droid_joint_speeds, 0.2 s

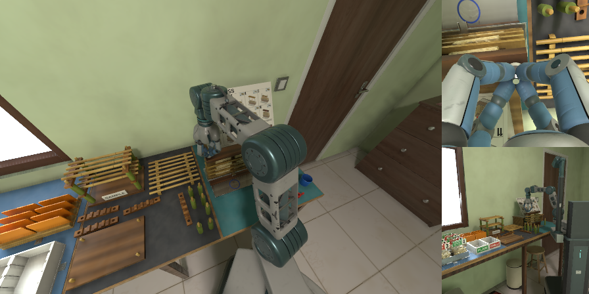R joints -39 -20 15 82 2 83 -28, 394 436 231, 0 0 -100, 9 100 0, 9, tips 0 -14 155, 14 0 155, 0 14 155, -14 0 155. Torso joints 595. Base. Head 25 45. Camera 14 198 706, 64 30 -71, 42 -91 0

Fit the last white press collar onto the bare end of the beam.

[0.00, 0.00, 0.00, 0.00, 0.00, 0.00, 0.00, 1.00, 0.000, -0.045, 0.030, 0.057, 0.000, 0.048, 0.000, 0.052, 0.048, -0.055, 0.000, 0.048, 0.000, 0.000, 0.000, 0.00, 0.00, 0.00]
